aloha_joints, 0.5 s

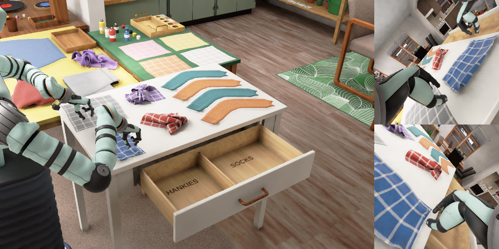R joints 44 38 -46 112 55 -105 94, 501 -119 906, 0 0 -100, 100 2 0, 8, tips 13 23 104, 13 52 104, 5 37 62. L joints 41 52 -59 139 42 -104 106, 406 120 938, 20 -4 -98, -96 18 -21, 12, tips 13 -22 104, 13 -57 105, 5 -36 62. Torso joints 288. Base. Camera -6 -1325 1853, 44 71 -55, 85 -52 2
[0.718, 0.903, -1.028, 2.434, 0.738, -1.808, 1.847, 0.15, 0.013, -0.022, 0.104, 0.013, -0.057, 0.105, 0.005, -0.036, 0.062, 0.761, 0.659, -0.807, 1.958, 0.966, -1.826, 1.638, 0.10, 0.013, 0.023, 0.104, 0.013, 0.052, 0.104, 0.005, 0.037, 0.062, 0.288, 0.000, 0.000, 0.000]

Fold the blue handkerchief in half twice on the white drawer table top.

[0.717, 0.903, -1.028, 2.434, 0.738, -1.808, 1.847, 0.15, 0.013, -0.021, 0.104, 0.012, -0.057, 0.105, 0.005, -0.036, 0.062, 0.763, 0.636, -0.826, 1.869, 0.902, -1.728, 1.577, 0.13, 0.013, 0.023, 0.105, 0.013, 0.056, 0.105, 0.005, 0.037, 0.062, 0.288, 0.000, 0.000, 0.000]
